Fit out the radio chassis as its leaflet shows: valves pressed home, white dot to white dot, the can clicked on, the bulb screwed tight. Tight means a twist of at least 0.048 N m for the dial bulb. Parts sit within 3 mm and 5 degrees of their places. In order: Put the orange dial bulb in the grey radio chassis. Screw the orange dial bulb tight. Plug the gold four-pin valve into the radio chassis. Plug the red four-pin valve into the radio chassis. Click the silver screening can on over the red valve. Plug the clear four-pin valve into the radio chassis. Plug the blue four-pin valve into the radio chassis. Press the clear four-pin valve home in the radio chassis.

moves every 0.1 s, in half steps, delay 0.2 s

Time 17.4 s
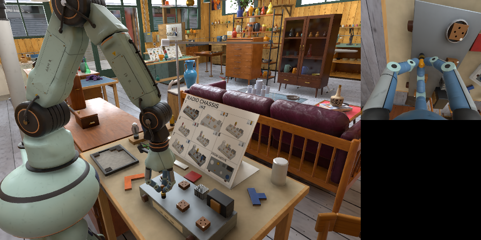C523 R480616396500600500597500526009t500488647i513507647m491505646e434480412

R497500500499610502500t501512494
R499500502500612500500t501512494m508496496
R499500502498612499500t501512494
R500502503498610499500t501512494
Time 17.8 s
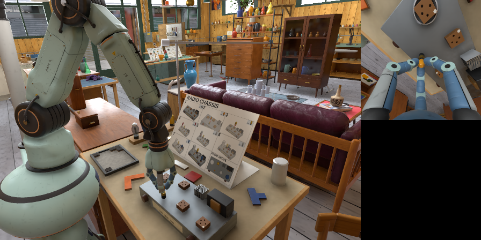C523 R479616397500600500583500445009t500487647i513507647m491505646e434480412

R500502503500612500500t501512494m507496496
R502500501500612500500t501512494
R503500503499612502500t501512494
R503500503499612502500t501512494
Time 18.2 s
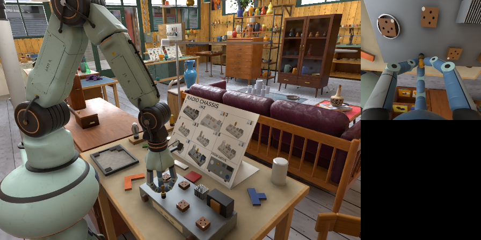C523 R479616397500600500515500401009t500487647i513507647m491505646e434480413

R504500501498612499500t501512494
R504500501498612499500t501512494
R506500500497610500500t501512494
R506500500499610502500t501512494i486487490
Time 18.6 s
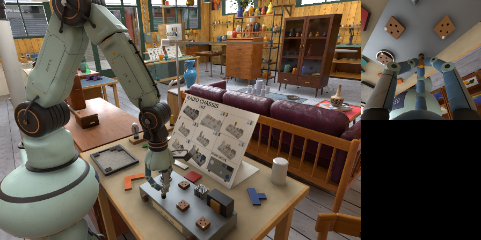C523 R479616398500600500437500423009t500488647i512507647m491505646e434480413

R507500498500612500500t501512494
R505500497498604499500t501511494m508497495
R505500497498566499500t501511494i487486490
R504500498500524500500t501511494
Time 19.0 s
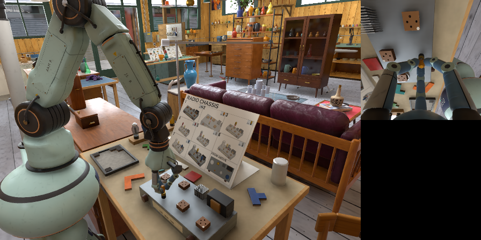C523 R480616398500600501400500494009t500488646i512508647m490505646e435481413

Rt501511495
Rt501511495
Rt501508496i489490493m506497497
Rt500503499i496496498m502499499
Rt500499500i501500500m499500500
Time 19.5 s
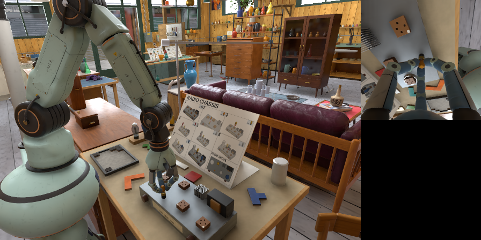C523 R480616398500600500401500514009t500488646i512508647m490506646e435481413

Rt500496500i503501500m497501500
Rt500496500i504501500m497502500
R501500498500500500500
Ri501500500
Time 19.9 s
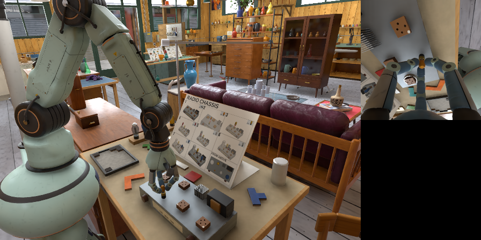C523 R480616398500600500401500514013t500487647i514510647m488507647e435481413

Rt500499500
R497500500500492500500t500499500m499500500
R497500497500454500500t500498500i500499500m498500500
R498500496500412500500
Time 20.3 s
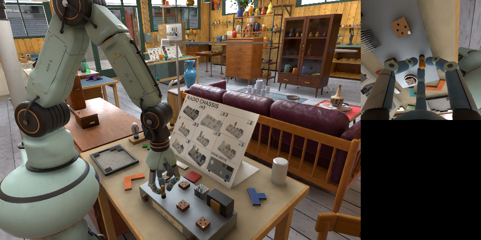C523 R480616397500600500401500513018t500484647i516510647m486508646e435481413

R500500497500394500500m499501500
R498500499500388500500
R500500500501390498500
R500500500503390500500
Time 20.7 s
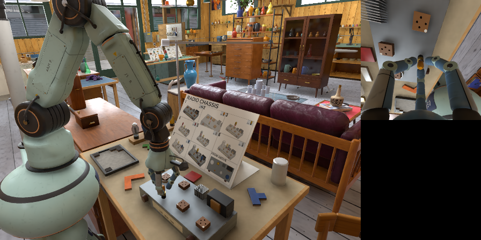C523 R480616397500600500413500451020t500482647i516510647m485509646e435481413

R500500500502390501500
R500500500500390500500
R500500500501390498500
R500500500501388498500
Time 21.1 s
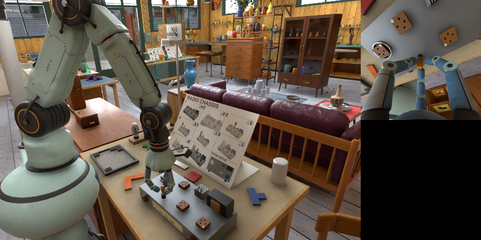C523 R480616397500600500477500403021t500482647i516510647m485509646e435481413

R500500500500390500500
R500500500500388500500
R500500500502390501500
R500500500502390501500
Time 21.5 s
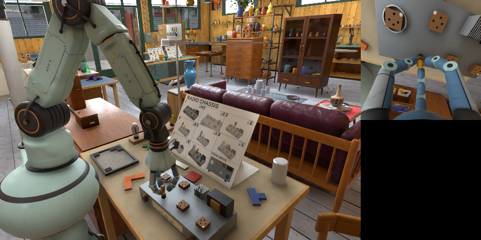C523 R480616397500600500557500418021t500482647i516510647m485509646e434481413

R500500500500390500500
R500500500500390500500
R500500500502388501500
R500500500502388501500
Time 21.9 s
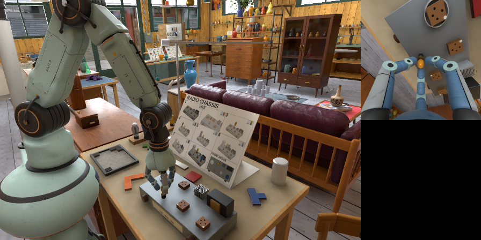C523 R480616397500600500599500486021t500482647i516510647m485509646e434481413

R500500500501390498500
R500498500501390498500
R500498500500390500500
R500500500500388500500
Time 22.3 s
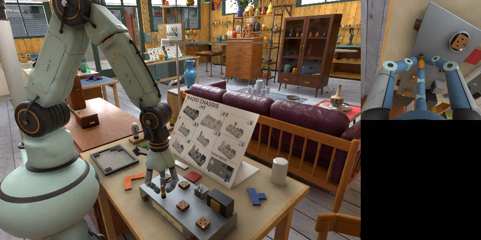C523 R480616397500600500576500565021t500482647i516510647m485509646e434481413

R500500500500388500500
R500500500500390500500
R500500500502390501500
R500500500502390501500
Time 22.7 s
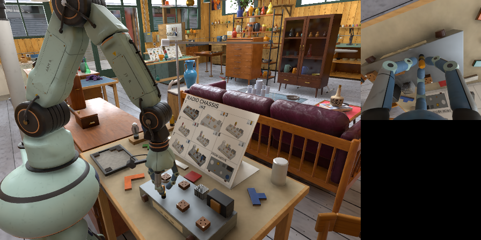C523 R480616397500600500503500600021t500482647i516510647m485509646e434480413

R500500500501388498500
R500500500501396498500
R500500500500434500500
hold
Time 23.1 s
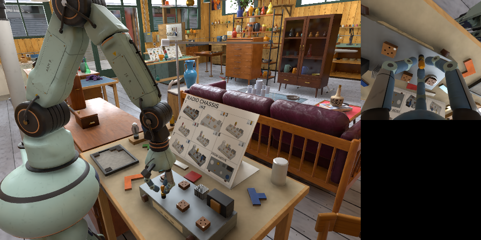C523 R480616397500600500429500571021t500482647i516510647m485509646e434481413

R500500500500496500500
hold
hold
Rt500505500i495497499m504497500
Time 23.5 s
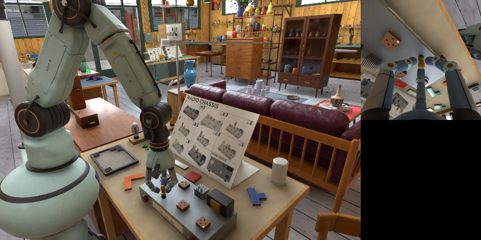C523 R480616397500600500417500555021t500482647i516510647m485509646e434481413

hold
Rt500505500i495497500
Rt500505500i496497500m499500500
Rt500505500i501500500
Rt500504498i495497497m507496497
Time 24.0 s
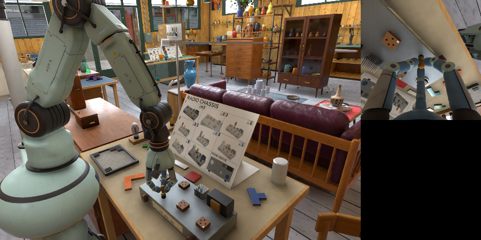C523 R480616397500600500417500555013t500486647i512507647m487508647e434481413

Rt500506496i490495494m512493494
Rt500506496i489494494m513493494
R500500500500508500500
R500500500500546500500
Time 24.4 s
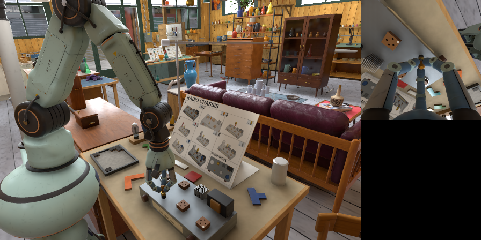C523 R480616397500600500417500555010t500488646i511506646m487507647e434481413

R500500500500588500500i490496495m511495495
R500500500500608500500t500507496i488496494m511494494
R500500500497612500500t500508495i487496493m512493493
R500500500497610500500t500509495i485495492m513492492
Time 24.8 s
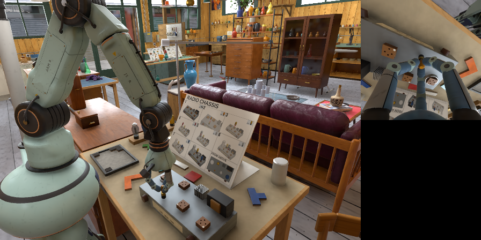C523 R480616397500600500449500586010t500488646i512505646m488508647e434481412

R502500501500612500500i484495492m513491492
R503500500500612500500
R503500500500610500500i484496492
R503500500500612500500
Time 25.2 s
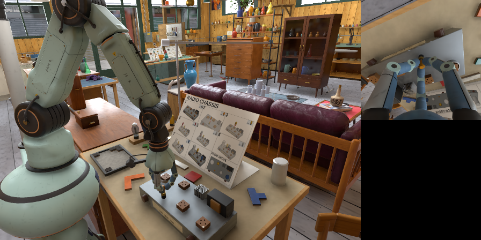C523 R480616397500600500529500596009t500489646i512505646m488507646e434481413

R503500500499612502500
R503500500499612502500
R504500498498612499500
R503500497498612499500
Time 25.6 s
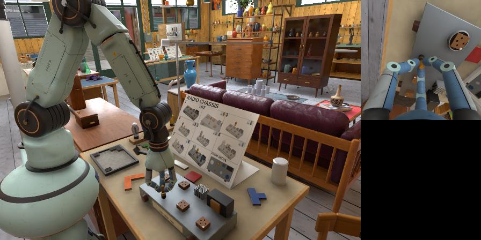C523 R479616397499600500590500544010t500488646i512505646m488507646e434481413

R503500497498612499500t500510495i483498492
R503500497500612500500
R503500497500612500500
R503500497499610502500
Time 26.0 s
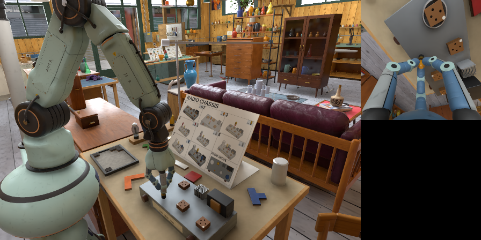C523 R479616397500600500593500462010t500488646i512505646m488507646e434481413

R503500497497610500500
R503500497498612499500
R501500496498612499500
R501500496500610500500
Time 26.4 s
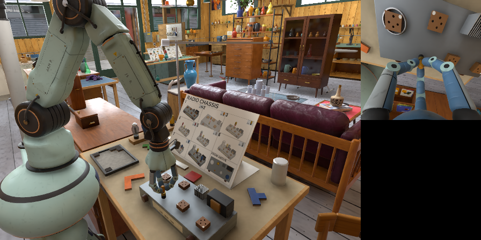C523 R480616397500600500535500406009t500488646i511505646m488506646e435481413

R500500497500612500500
R500500497499612502500
R500500497499610502500
R500500497499612502500
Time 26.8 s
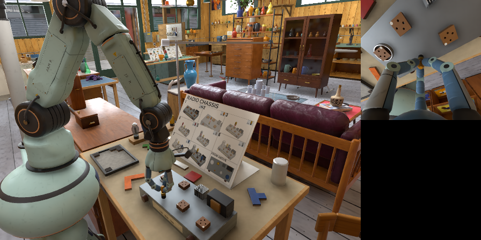C523 R480616397500600500454500411010t500488646i511505646m487506646e435481413

R498500499498612499500
R498500499498612499500
R498500499499602502500
R498500499499564502500m515494492
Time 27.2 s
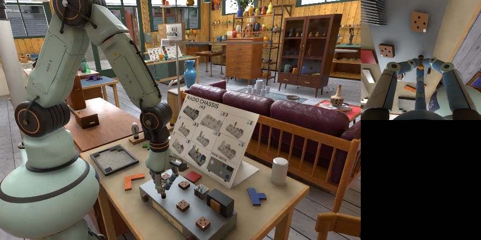C523 R480616397501600500403501475010t500488646i510506646m487506646e435481412

hold
R500500500500504500500t500508496i488497494m514495494
Rt500506497i490498495m511496495
Rt500504498i492498496m509497496
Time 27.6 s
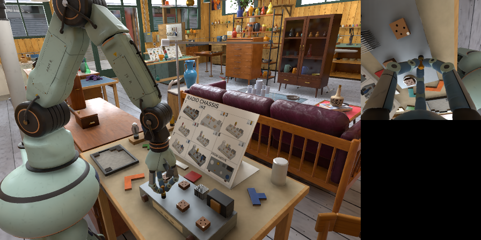C523 R480616397500600500401500514010t500489646i510507646m487506647e435481413

Rt500501500i497499499m503499499
Rt500499500i501500500m499500500
Rt500497500i502501500m497501500
Rt500497500i503502500m497502500
hold
Rt500498500m500501500
Rt500498500i501501500
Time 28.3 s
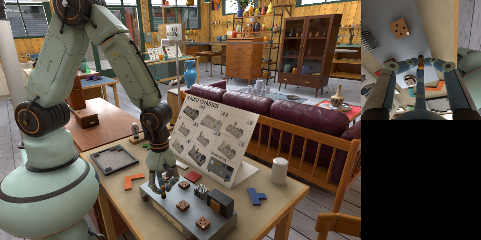C523 R480616397500600500401500514016t500485646i513508646m484508647e435481412

R500500500500492500500t500498500i501500500
R500500500500454500500i501500500
R500500500500412500500t500499500i501500500
R500500500501394498500
R500500500503390500500
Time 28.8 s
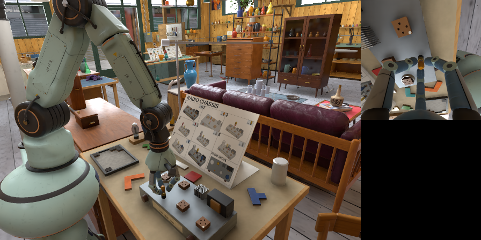C523 R480616397500600500400500499019t500483646i515509647m484508647e435481413

R500500500502390501500
R500500500500388500500
R500500500501388498500
R500500500501390498500
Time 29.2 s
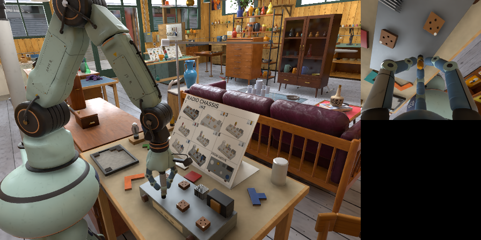C523 R480616397500600500432500427020t500482646i515509647m484508647e435481412

R500500500500388500500
R500500500500390500500
R500500500502390501500
R500500500502390501500
